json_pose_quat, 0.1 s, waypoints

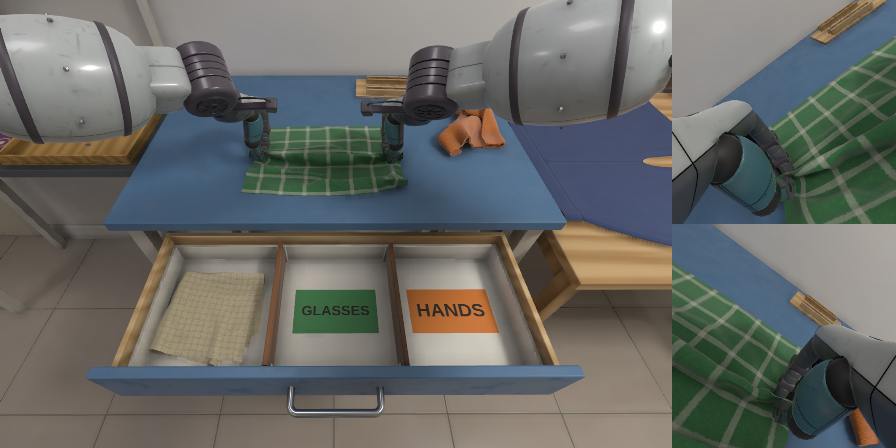R 825 -125 133, 1 -1 -100, 100 2 1, 0, tips 23 47 152, 30 67 154, 6 67 153. L 833 172 133, 0 0 -100, -100 6 0, 0, tips 23 -47 151, 29 -68 153, 6 -68 153. Base. Head 0 50. Camera 229 0 598, 64 0 -77, 0 -100 0
{"right": {"position": [0.825, -0.125, 0.133], "rotation": [0.009, 0.698, 0.716, 0.001], "gripper": 0.000, "thumb": [0.023, 0.047, 0.152], "index": [0.030, 0.067, 0.154], "middle": [0.006, 0.067, 0.153]}, "left": {"position": [0.833, 0.172, 0.133], "rotation": [0.001, -0.686, 0.728, -0.001], "gripper": 0.000, "thumb": [0.023, -0.047, 0.151], "index": [0.029, -0.068, 0.153], "middle": [0.006, -0.068, 0.153]}, "base": [0.000, 0.000, 0.000], "head": [-0.001, 0.874]}

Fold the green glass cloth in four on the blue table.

{"right": {"position": [0.826, -0.125, 0.131], "rotation": [0.010, 0.697, 0.717, 0.001], "thumb": [0.023, 0.059, 0.148], "index": [0.030, 0.058, 0.150], "middle": [0.006, 0.064, 0.152]}, "left": {"position": [0.834, 0.172, 0.131], "rotation": [-0.001, -0.686, 0.728, 0.001], "thumb": [0.023, -0.058, 0.148], "index": [0.029, -0.058, 0.150], "middle": [0.006, -0.065, 0.152]}, "head": [-0.001, 0.873]}
